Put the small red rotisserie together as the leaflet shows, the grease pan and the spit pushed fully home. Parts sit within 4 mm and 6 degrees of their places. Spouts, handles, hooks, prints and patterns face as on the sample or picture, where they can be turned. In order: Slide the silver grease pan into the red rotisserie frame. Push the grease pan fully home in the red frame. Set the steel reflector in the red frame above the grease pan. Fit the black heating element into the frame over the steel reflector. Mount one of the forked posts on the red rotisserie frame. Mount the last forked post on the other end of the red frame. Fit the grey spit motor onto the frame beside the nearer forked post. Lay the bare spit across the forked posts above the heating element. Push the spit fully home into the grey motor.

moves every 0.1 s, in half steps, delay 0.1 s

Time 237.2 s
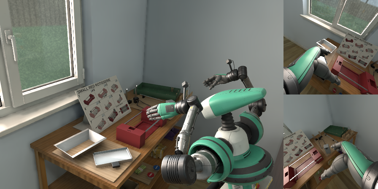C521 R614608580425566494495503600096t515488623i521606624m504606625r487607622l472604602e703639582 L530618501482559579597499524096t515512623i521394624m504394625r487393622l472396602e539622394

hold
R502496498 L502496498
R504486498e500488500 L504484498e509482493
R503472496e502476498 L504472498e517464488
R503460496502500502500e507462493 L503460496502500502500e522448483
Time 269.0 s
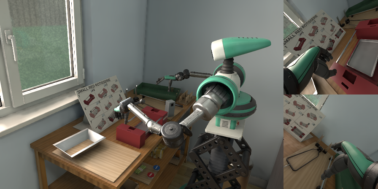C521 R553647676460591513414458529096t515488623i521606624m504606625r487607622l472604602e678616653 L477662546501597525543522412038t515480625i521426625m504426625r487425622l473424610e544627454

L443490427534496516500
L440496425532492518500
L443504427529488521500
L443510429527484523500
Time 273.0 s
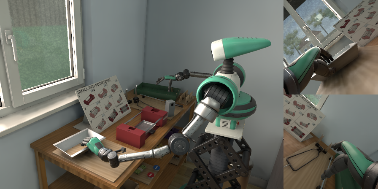C521 R553647676460591513414458529096t515488623i521606624m504606625r487607622l472604602e678616653 L436684502437562546545578456019t515470625i521436626m504435625r487434622l473430610e555650473

Lt500495500i500506500m500505500r500506500l500505500
Lt500495500i500506500m500505500r500506500l500505500
Lt500494500i500506500m500505500r500506500l500506500
Lt500494500i500506500m500505500r500506500l500506500
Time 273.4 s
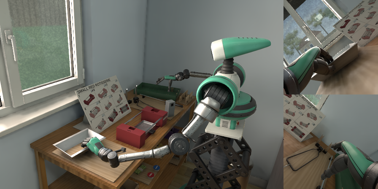C521 R553647676460591513414458529096t515488623i521606624m504606625r487607622l472604602e678616653 L436684502437562546545578456008t515465625i521443626m504441625r487441622l473436610e555650473

Lt500494500m500505500r500506500l500506500
L500492500t500499499i500502499m500506500l500506500
L502480500t501486495i499510496m500502498r500503499l500509500e508498483
L502462500t502474489i499514494m501503497r501504498
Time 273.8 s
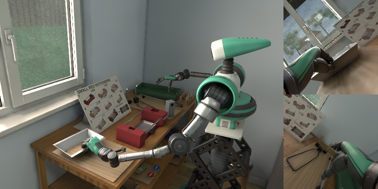C521 R553647676460591513414458529096t515488623i521606624m504606625r487607622l472604602e678616653 L436683502437562546545578456001t515463626i521446626m504448626r487448622l472444610e555650472

L502448498t504466484i499517493m501504497r501504498
L502436498m500505497
L502426500t502468485i496519492l500501499
L504438501
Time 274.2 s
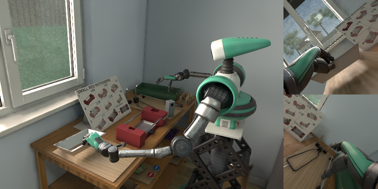C521 R553647676460591513414458529096t515488623i521606624m504606625r487607622l472604602e677616653 L436674501437563545545577456000t517462625i527447626m504447625r488448622l473449610e557649467

L504468501i494515493
L502492500
Li499519492l501501500
Li502522490
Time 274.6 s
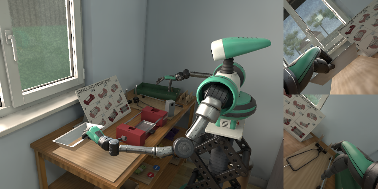C521 R553647676460591513414458529096t515488623i521606624m504606625r487607622l472604602e678616653 L436667502437563545545577456000t515460625i518444627m503447624r488449622l472450609e558648463

B500499503
L502496500502500504500 B499495514
L502496500i499519492r501505498 B499490529
B499485543
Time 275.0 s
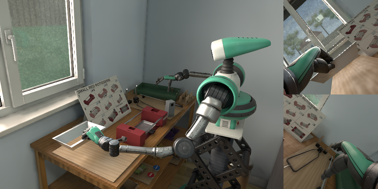C521 R550647674460591512413458526096t515488623i521606624m504606625r487607622l472604602e674616657 L438667497435562544546578457000t516460625i520446626m503447624r488448622l473451609e563649463

L502492502500500502500 B499480555
L502496502i503522491 B499476565
Li503523490m501504498r500501499 B499474571
B499474574
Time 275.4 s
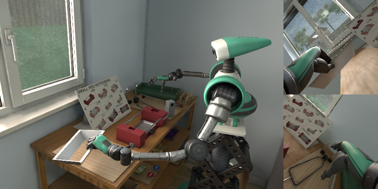C521 R532647666458591505410458511096t515488623i521606624m504606625r487607622l472604602e656616671 L451667473429562532552578466000t516460625i520443627m503448624r488451621l473451609e582649460

B499474574
Lt500470485i496520491 B500475570
B500477563
B499481553
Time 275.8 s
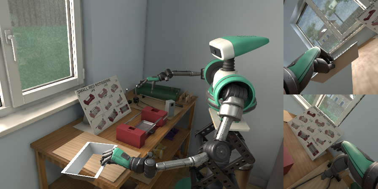C521 R512647652458591496410458492096t515488623i521606624m504606625r487607622l472604602e633616683 L474667446423562517558578477000t516460625i522446626m504447625r488448622l473450609e603649461

B499486540
Ll502501499 B499491525
B500496511
hold
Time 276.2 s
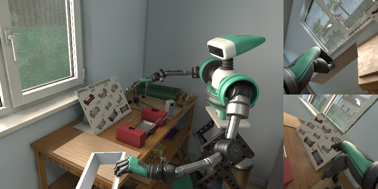C521 R503647644459591492411458483096t515488623i521606624m504606625r487607622l472604602e623616686 L487667435422562509560578484000t516460625i521445626m504447625r488448622l473451609e612649462

hold
hold
hold
hold
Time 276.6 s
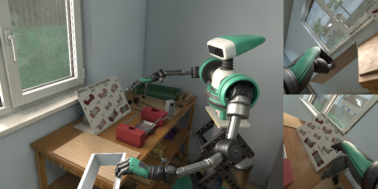C521 R503647644459591492411458483096t515488623i521606624m504606625r487607622l472604602e623616686 L487667435422562509561578484000t516460625i521445626m504447625r488448622l473451609e612649462

R498486466500492500500t500505501i500495501m500494500r500494500l500496502
R493476428500484500500t500511501i500489501m500489500r500489500l500492504
R493478408500480500500t500511501i500487501m500488500r500488500l500493504
R493490408500478498500t500512500i500488500m500488500r500488500l500495502
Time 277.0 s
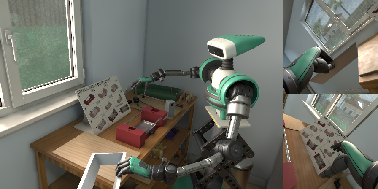C521 R502644634459591489412458476086t515496624i521596626m504598625r488598622l472599605e617620684 L487667435422562509561578484000t516460625i521445626m504447625r488448622l473451609e612649462

R493500408500478498500t500512500i500489500m500488500r500488500l501494503
R493506410500480500500t500512500i500489500m500488500r500488500l501492503
R495514412500480500500t500512500i500489500m500488500r500488500l500488502
R496520418500480500500t500511500i500488500m500488500r500488500l500486501
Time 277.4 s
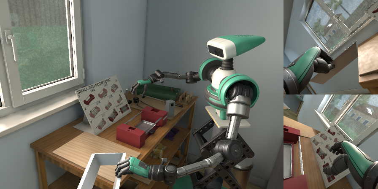C521 R501644617462591484416459464060t515509624i521583626m504584625r488584622l473592608e609627678 L487667435422562509561578484000t516460625i521445626m504447625r488448622l473451609e612649462

R496528436500484500500t500510500i500488500m500488500r500488500l500489500
R497534456498488500500t500509500i500487500m500488500r500488500l500489500
R499524478498492500500t500509500i500494500m500489500r500489500l500489500
Rt500510500i500493500m500495500r500495500l500489500 L502496502m500503499r501504498l501500500
